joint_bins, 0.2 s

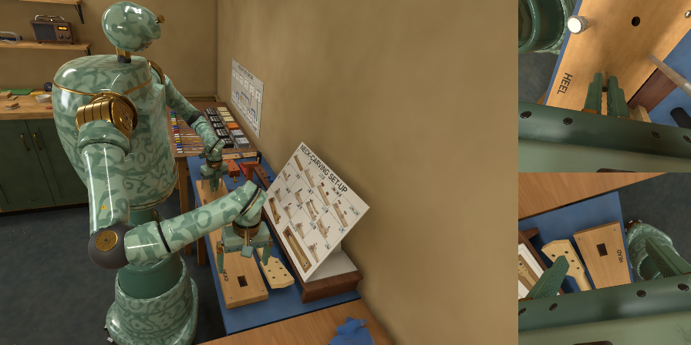R joints 17 58 -12 107 109 -131 -31, 378 -425 1059, 0 0 -100, -98 -18 0, 110. L joints 35 35 -74 116 78 -112 48, 288 126 924, 0 1 -100, 89 46 0, 9. Torso joints 490. Base. Camera 315 -943 1656, 13 85 -51, 99 -11 8

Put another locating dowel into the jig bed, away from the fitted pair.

128 128 128 128 128 128 128 255 128 128 128 128 128 128 128 50 128 128 128 128
